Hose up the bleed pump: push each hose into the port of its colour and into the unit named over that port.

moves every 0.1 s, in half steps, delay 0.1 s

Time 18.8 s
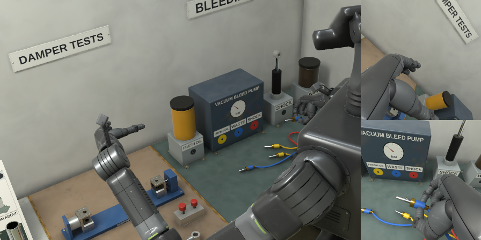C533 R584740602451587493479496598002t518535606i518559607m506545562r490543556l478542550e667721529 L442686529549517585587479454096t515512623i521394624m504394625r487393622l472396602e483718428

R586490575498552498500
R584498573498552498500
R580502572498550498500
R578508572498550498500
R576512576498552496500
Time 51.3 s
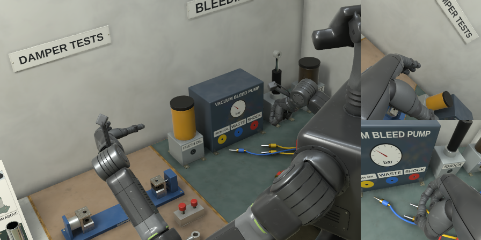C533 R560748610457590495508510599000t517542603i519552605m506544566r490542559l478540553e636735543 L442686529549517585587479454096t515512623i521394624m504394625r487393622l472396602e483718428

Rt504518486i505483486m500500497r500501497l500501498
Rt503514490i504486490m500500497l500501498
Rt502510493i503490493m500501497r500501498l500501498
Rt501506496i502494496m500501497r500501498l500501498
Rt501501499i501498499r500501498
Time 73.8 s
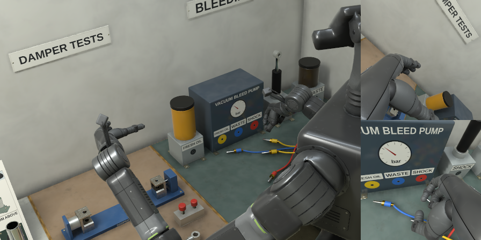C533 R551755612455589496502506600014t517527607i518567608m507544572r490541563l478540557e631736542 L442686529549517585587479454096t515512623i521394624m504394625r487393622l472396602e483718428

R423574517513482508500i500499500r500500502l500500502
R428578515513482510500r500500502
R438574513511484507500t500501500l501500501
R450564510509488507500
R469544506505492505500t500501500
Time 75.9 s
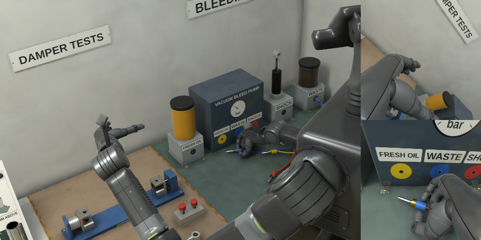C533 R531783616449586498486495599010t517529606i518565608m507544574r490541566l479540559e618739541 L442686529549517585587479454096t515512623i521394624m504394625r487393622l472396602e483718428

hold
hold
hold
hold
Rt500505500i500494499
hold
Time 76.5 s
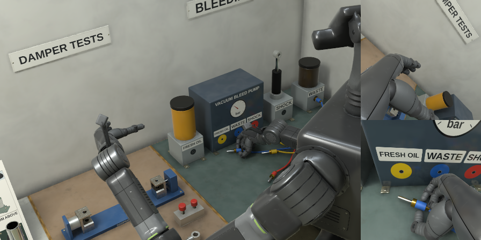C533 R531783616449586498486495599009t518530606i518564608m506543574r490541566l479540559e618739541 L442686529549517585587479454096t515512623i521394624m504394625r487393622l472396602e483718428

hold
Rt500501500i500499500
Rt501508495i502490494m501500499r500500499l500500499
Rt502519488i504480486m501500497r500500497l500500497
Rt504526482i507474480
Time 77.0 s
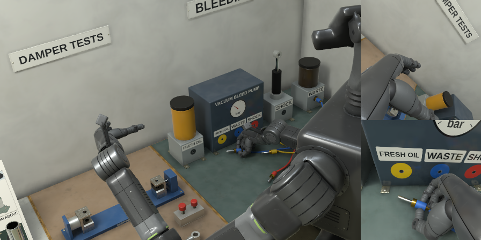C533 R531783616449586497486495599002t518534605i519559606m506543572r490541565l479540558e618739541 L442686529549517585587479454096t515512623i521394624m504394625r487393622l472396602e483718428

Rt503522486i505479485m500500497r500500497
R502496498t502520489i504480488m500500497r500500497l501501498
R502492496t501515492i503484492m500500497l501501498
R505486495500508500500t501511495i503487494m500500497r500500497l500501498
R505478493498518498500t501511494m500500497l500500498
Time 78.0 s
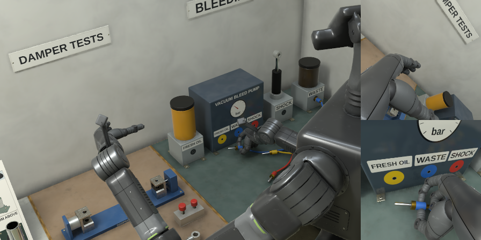C533 R533777614452587509520500598002t516534606i520558608m507544563r490541557l478542552e611742533 L442686529549517585587479454096t515512623i521394624m504394625r487393622l472396602e483718428

R511480495492546499500t507525482i504477482r500501499e484494514
R513482495492546501500t506527479i506475480e485494520
R513484495492546501500t505527480r500501499e485492526
R513486495492546503500t503526482e479492522
R512488497492546503500i507473479e475490521
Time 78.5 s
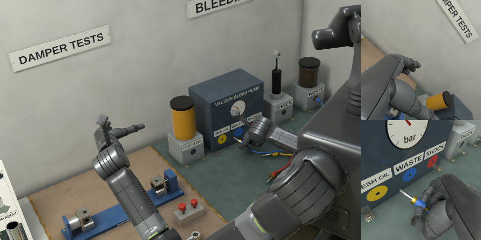C533 R536774614457588520552506585001t522537605i518560608m507545563r490542556l478542551e608741536 L442686529549517585586479454096t515512623i521394624m504394625r487393622l472396602e483718428

R512490497494546503500e470490517
R514492502494546503500e468492514
R514496502494542503500t500523483i507472478e472490519
R513498506494538503500e476490519
R511498505496528503500
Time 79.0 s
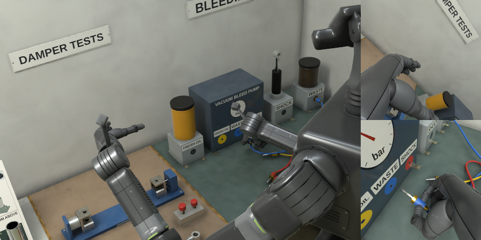C533 R541773616465588532581512557000t522538605i518561608m507545563r490543556l478542551e602738542 L442686529549517585587479454096t515512623i521394624m504394625r487393622l472396602e483718428

R508498503498516502500
R504498500
hold
hold
Rt499521485i506474480
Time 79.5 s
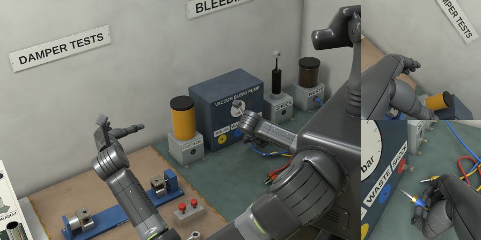C533 R542773617466588533585513551000t522538605i518561608m507545563r490543556l478542551e600738542 L442686529549517585587479454096t515512623i521394624m504394625r487393622l472396602e483718428

Rt499520485r499501499l500500499
Rt499518487i506476483m500501499
Rt499514491i504479487m500501498l500501499
Rt499511494i503484491r500501499
Rt500510495i503486492
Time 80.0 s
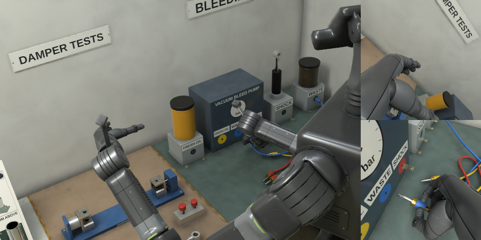C533 R542773617466588533585514551002t518535606i519559608m507546561r490543555l478542550e600738542 L442686529549517585587479454096t515512623i521394624m504394625r487393622l472396602e483718428

Rt501511494m500500501
Rr500500501
hold
hold
hold
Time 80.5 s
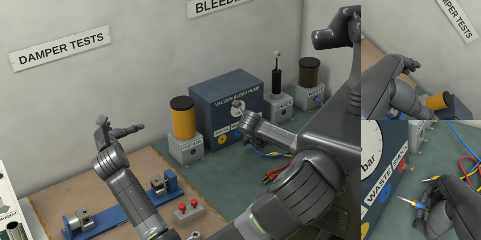C533 R542773617466588533585514551003t517534606i518559607m507546562r490544556l478543550e600738542 L442686529549517585587479454096t515512623i521394624m504394625r487393622l472396602e483718428

hold
hold
hold
hold
R502498498
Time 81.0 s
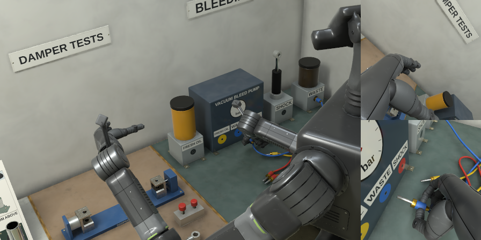C533 R542773617466588533585514551003t517534606i518559607m507546562r490544556l478543550e600738542 L442686529549517585587479454096t515512623i521394624m504394625r487393622l472396602e483718428

hold
hold
hold
hold
hold
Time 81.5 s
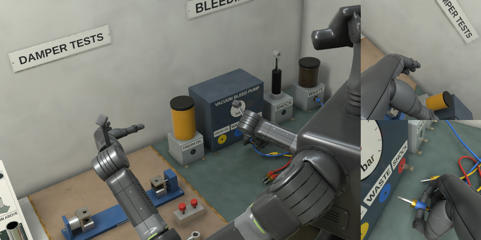C533 R542773617466588533585514551003t518534606i518559607m507546562r490544556l478543550e600738542 L442686529549517585587479454096t515512623i521394624m504394625r487393622l472396602e483718428

hold
hold
R500498502496500500500
R497498506494502497500
R495496509491502495500
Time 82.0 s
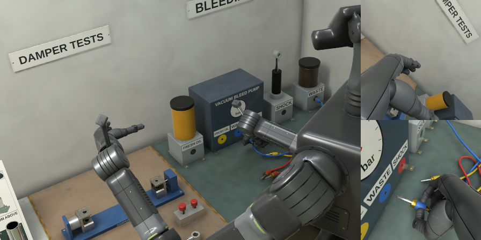C533 R542773617467589531585514550003t518534606i518559607m507546562r490544556l478543550e599737543 L442686529549517585587479454096t515512623i521394624m504394625r487393622l472396602e483718428

R493496511487502492500
R492496513487502494500
R493496511489504495500
R495498511491502495500
R495496511
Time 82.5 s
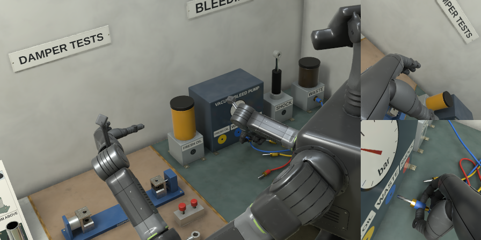C533 R540773620472593523587514547003t518534606i518559608m507546562r490544556l478543550e593734547 L442686529549517585587479454096t515512623i521394624m504394625r487393622l472396602e483718428

R495496509t502515492i503484490l500499501
R495496509t502514492i503485490
R493496509500502500500t503517491i504482488
R502496496500500500500t504521487i504479484
Rt504522486i505478483l501500500
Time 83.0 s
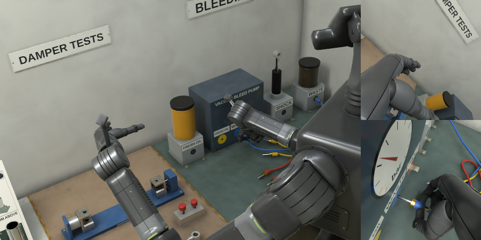C533 R539773622473594522587514546002t518535606i518559608m507546562r490544556l478542551e591732549 L442686529549517585587479454096t515512623i521394624m504394625r487393622l472396602e483718428

hold
hold
hold
hold
Rt503523485i506476481
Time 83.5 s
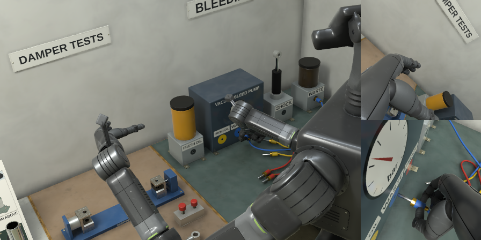C533 R540773622473594522587514547002t518535606i518559608m507546562r490544556l478542551e592733549 L442686529549517585587479454096t515512623i521394624m504394625r487393622l472396602e483718428

Rt504526482i507474478
Rt504526481
R498498496
R499498494i507473477
hold
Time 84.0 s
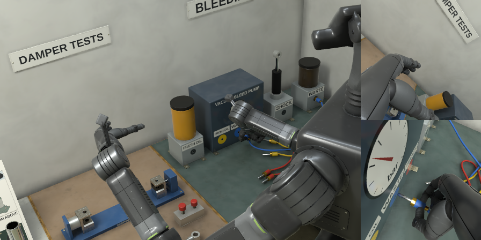C533 R540773621472594522587514547002t518536606i518560608m507546562r490544556l478542551e592733548 L442686529549517585587479454096t515512623i521394624m504394625r487393622l472396602e483718428

R501496492
hold
R501496494
hold
Rt503522485i506475480
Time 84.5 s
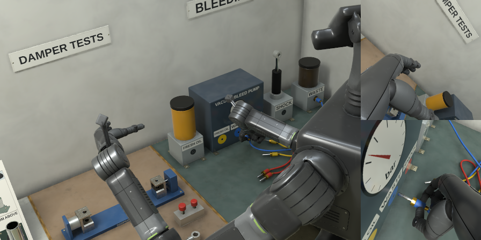C533 R540773621473594522587514547002t519536606i518560608m507546562r490544556l478542551e592733548 L442686529549517585587479454096t515512623i521394624m504394625r487393622l472396602e483718428

Rt503525482i507473477
hold
hold
hold
Rt503522485i506475480
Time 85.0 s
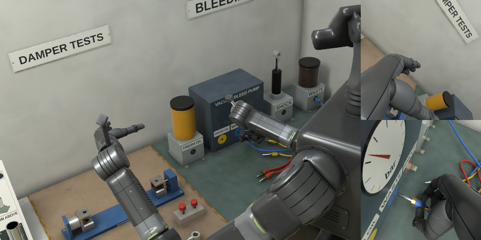C533 R540773621472594522587514547002t518536606i518560608m507546562r490544556l478542551e592733548 L442686529549517585587479454096t515512623i521394624m504394625r487393622l472396602e483718428

Rt503524482i507473477
Rt503525482
hold
hold
hold
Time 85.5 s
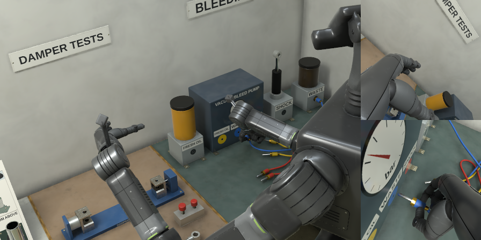C533 R540773621472594522587514547002t518536606i518560608m507546562r490544556l478542551e592733548 L442686529549517585587479454096t515512623i521394624m504394625r487393622l472396602e483718428

hold
hold
hold
hold
hold
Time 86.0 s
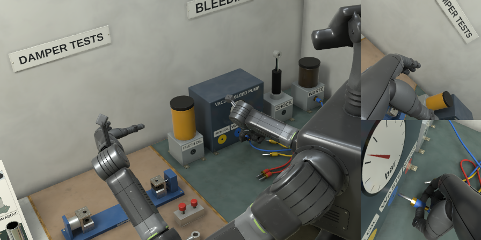C533 R540773621472594522587514547002t518536606i518560608m507546562r490544556l478542551e592733548 L442686529549517585587479454096t515512623i521394624m504394625r487393622l472396602e483718428

hold
Rt503524484i507474478
hold
Rt503525482i507473476
R500498496500498500500
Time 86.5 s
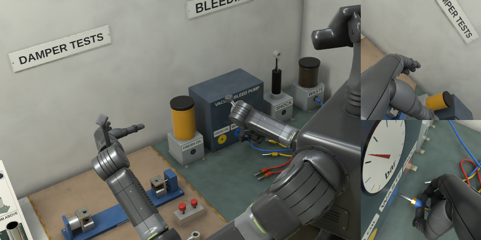C533 R540773621472594522587514547002t518536606i518560608m507546562r490544556l478542551e592733548 L442686529549517585587479454096t515512623i521394624m504394625r487393622l472396602e483718428

R498502496502494500500
R498504498502492500500t503522485i507475479
R494504501502490500500t503525483i507473477
R493502505502492500500
R493500507
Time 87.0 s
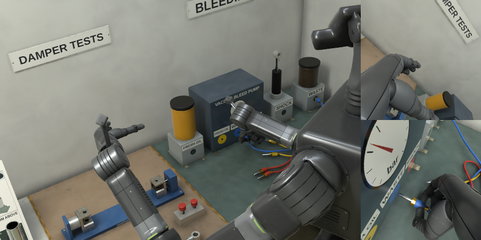C533 R539774621471593521584514553002t518536606i518560608m507546562r490544556l478542551e593734548 L442686529549517585587479454096t515512623i521394624m504394625r487393622l472396602e483718428

R495494507505498505500
R497490506515502510500
R498490500520504515500
R498492500526504515500
R498494500521502513500
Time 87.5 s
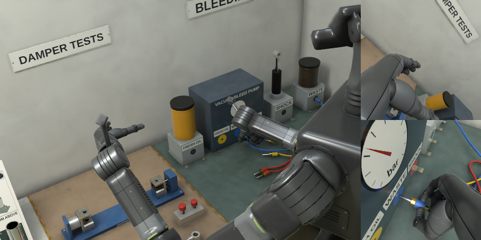C533 R539774623466589530584514553001t517537606i518560608m507546562r490544556l478542551e595735546 L442686529549517585587479454096t515512623i521394624m504394625r487393622l472396602e483718428

R502498496494500497500
hold
hold
hold
hold
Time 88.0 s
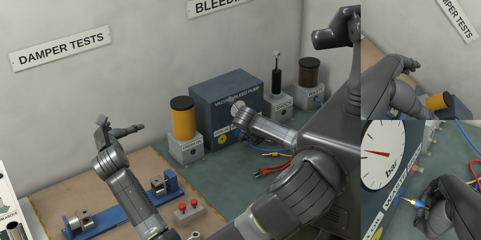C533 R538774623466589530584515553001t517537606i518560608m507546562r490544556l478542551e595735546 L442686529549517585587479454096t515512623i521394624m504394625r487393622l472396602e483718428

hold
Rt504523483
Rt504520487i506475481r500500499l500501499
Rt503516490i505478484m500500498r500501498
R502496502506500503500t502511493i504482488l500501499
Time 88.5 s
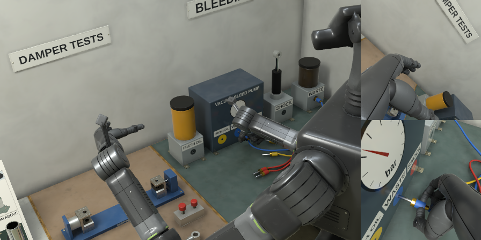C533 R539774623466589530584514553002t517536606i518560608m507546562r490544555l478543550e595735546 L442686529549517585587479454096t515512623i521394624m504394625r487393622l472396602e483718428

R500494504511500505500t502510495i503484490m500500499r500500499
R500494504t502514492i504482487m500500501r500499500l500499500
R498494502502500500500t503517490i504480485l501499501
R498494500t503520488i504478483r500500501
R498496500498500498500t503518490i504480485
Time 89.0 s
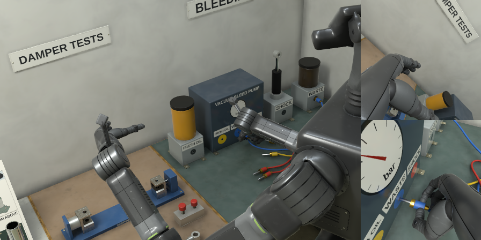C533 R539773624465587533583514553003t518535606i518559608m507546562r490543555l478542550e596736545 L442686529549517585587479454096t515512623i521394624m504394625r487393622l472396602e483718428

Rt503519489i505479484
R500496498t503518490i505480485
Rt503520488i505478483m500499501
Rt504524485i506475480
Rt504524484
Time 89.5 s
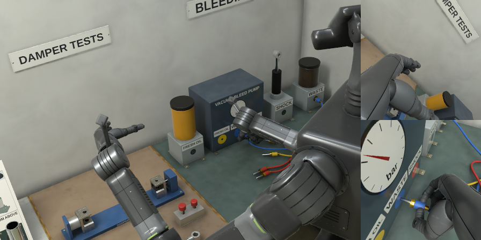C533 R539773624465588533584513553002t518535606i518559608m507545562r490544556l478542550e596735546 L442686529549517585587479454096t515512623i521394624m504394625r487393622l472396602e483718428

hold
Rt504526482i507473477
hold
hold
Ri507473477
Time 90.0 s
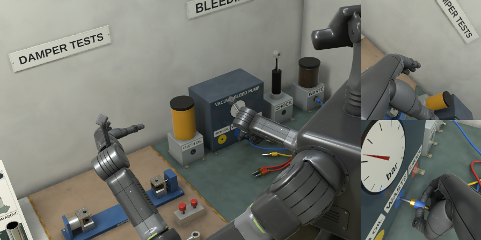C533 R538773624465588533583514553002t518535606i518559608m507545562r490544556l478542550e596735546 L442686529549517585587479454096t515512623i521394624m504394625r487393622l472396602e483718428

hold
Rt504525483
Rt504524484i507474478
R500496498500500500500t504525483
R498496500500502500500t503521486i506476481m500501499r500500499
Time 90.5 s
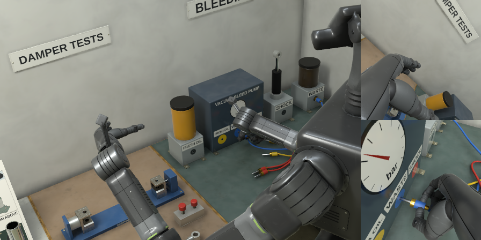C533 R539773624465588533583513553002t518535606i518559608m507545562r490544556l478542550e596735546 L442686529549517585587479454096t515512623i521394624m504394625r487393622l472396602e483718428

R496496503500506500500t502517489i505479484
R493496507500508500500t503520488i506477483
R493496509500508500500t503523485i506476480
R493494511502506500500t504526482i507474477m500499501r499500500
R492494513502506500500i507473477
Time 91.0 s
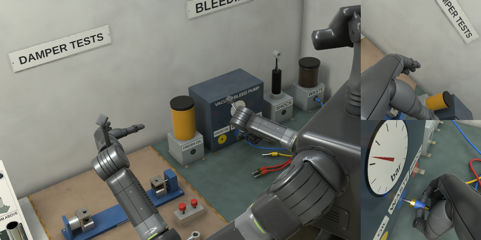C533 R537773625467588534586514549002t517535606i518559608m507546562r490544555l478542550e592734547 L442686528549517585587479454096t515512623i521394624m504394625r487393622l472396602e483718428

R492494515
R490494519
R492498515
R492496515
R490494519
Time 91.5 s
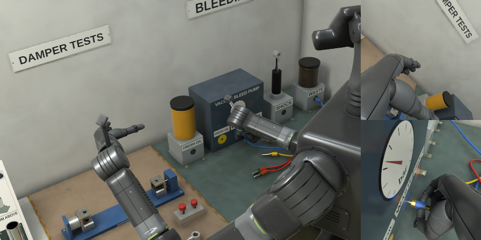C533 R536773627468588535587513547002t516536606i518560608m507545563r489543555l478542550e590733548 L442686528549517585587479454096t515512623i521394624m504394625r487393622l472396602e483718428

R487494523
R487494525t506526481i507473479
R485496526502500502500
R485496526
R485496528
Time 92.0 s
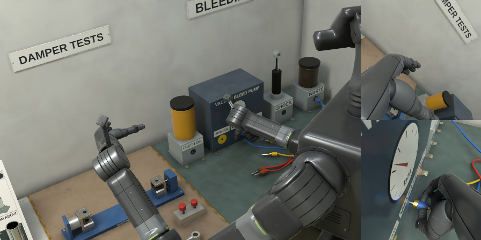C533 R535773628468588535587513547001t513537604i518560608m507545563r489543555l478542550e588732549 L443685528549517585587479454096t515512623i521394624m504394625r487393622l472396602e483718428

R487494529
R500504504498500500500
hold
hold
hold
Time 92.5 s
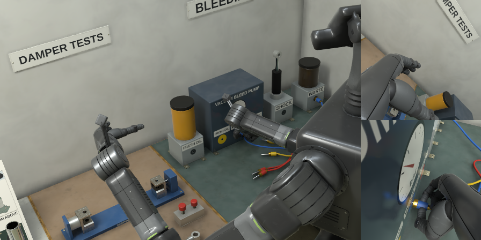C533 R535773629468588535588514546001t515537605i518560607m507545563r489543555l478542550e588732549 L442686529549517585587479454096t515512623i521394624m504394625r487393622l472396602e483718428

R502502498500500500500
hold
hold
hold
hold
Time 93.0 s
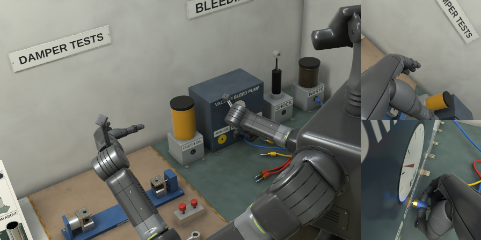C533 R535773629468588535587514547001t515536605i518560607m507545563r489543555l478542550e588731549 L442686529549517585587479454096t515512623i521394624m504394625r487393622l472396602e483718428

hold
hold
hold
hold
hold
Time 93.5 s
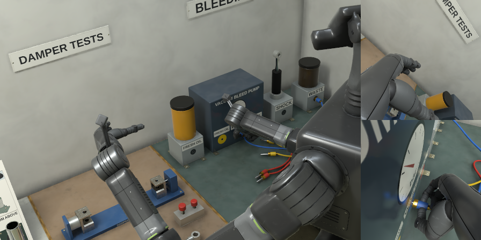C533 R535773629468588535587514547001t515536605i518560607m507545563r489543555l478542550e588731549 L442686529549517585587479454096t515512623i521394624m504394625r487393622l472396602e483718427

Rt506525481
hold
R502502498498502498500
R500500502496504498500
R497500506494506497500
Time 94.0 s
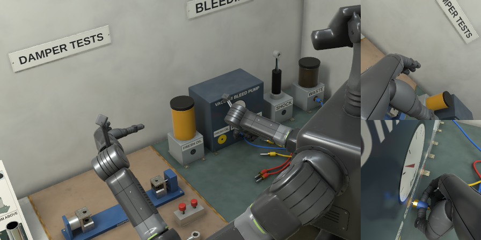C533 R535773629469589534588513546001t515537605i518560607m507545563r489543555l478542550e587731549 L442686528549517585587479454096t515512623i521394624m504394625r487393622l472396602e483718427

R495498509494506497500
R495498511496506498500
R492498515
R492498517
R490498519
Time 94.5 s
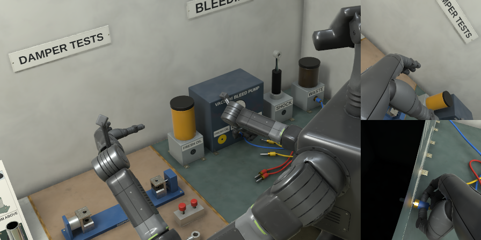C533 R534773629472590532590513542001t513537604i518561607m507545563r489543555l478542550e584729551 L442686528549517585587479454096t515512623i521394624m504394625r487393622l472396602e483718428

R489500521
R489500521502500500500
R489498523
hold
hold
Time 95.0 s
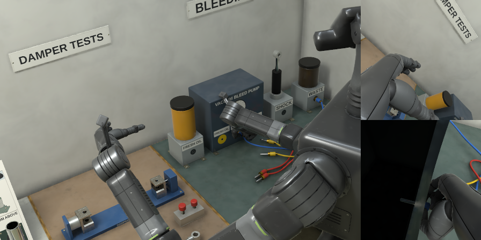C533 R534773630472590533590513541000t512537604i518561607m507545563r489543555l478542550e582727552 L443685528549517585587479454096t515512623i521394624m504394625r487393622l472396602e483718428

R489498521
R494498515
R497498508
R502498500
R505498495
R505498495500500500500
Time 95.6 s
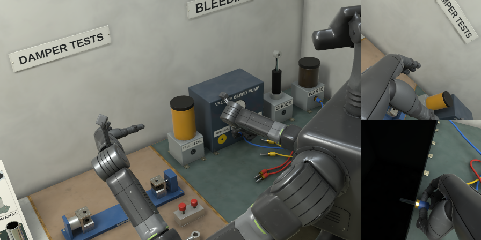C533 R534773630472590533590513541000t513537604i518561607m507545563r489543555l478542550e583728551 L442686529549517585587479454096t515512623i521394624m504394625r487393622l472396602e483718428

hold
hold
R502498496t506519488i505478486
Rt502507496i502491496
R505496495t500499500i500500501
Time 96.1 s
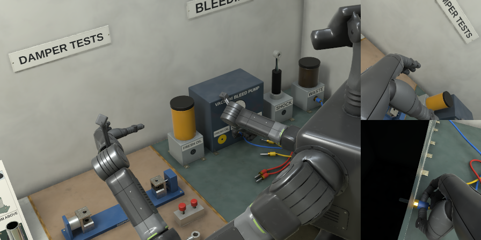C533 R534773630472590533590513541001t514536605i518560607m507545563r489543555l478542550e584729550 L442686529549517585587479454096t515512623i521394624m504394625r487393622l472396602e483718428

Rt500499500i500501500
R505492495t499498499i499502499
R505484493500498500500t499498500i499502499
R513464479500494500500t499497499i499503499
R526448465502486498500t500497500
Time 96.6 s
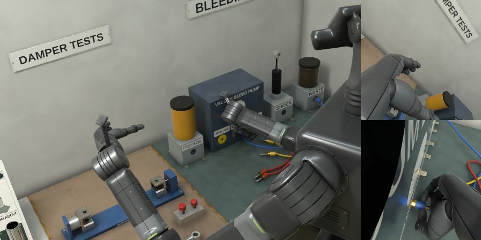C533 R535770628471590533590513543006t513533605i518564607m507545563r489543555l478542550e586730549 L442686529549517585587479454096t515512623i521394624m504394625r487393622l472396602e483718427

R549450458505472495500t501497500i500501500m500499502r500499502l500499501
R571466462507460491500t503498501i500499500m500499506r500499504l500499503
R585486484509452489500t503498502r500498507l501498506e630526489
R588502505509450491500t503499501m500500506r500499504l500499504e639510501
R582524520509450491500t502499501m500500506
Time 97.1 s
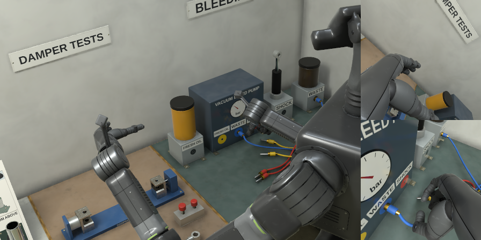C533 R551763622468590528572504569009t516530606i518564607m507544569r490541561l478540556e611737546 L442686528549517585587479454096t515512623i521394624m504394625r487393622l472396602e483718427

R576540521511450493500r500500502l500500502
R566554518511456495500
R555556513508464497500m499500502
R537544508506478499500r500500502l501500502
R520526504504488498500m500500501
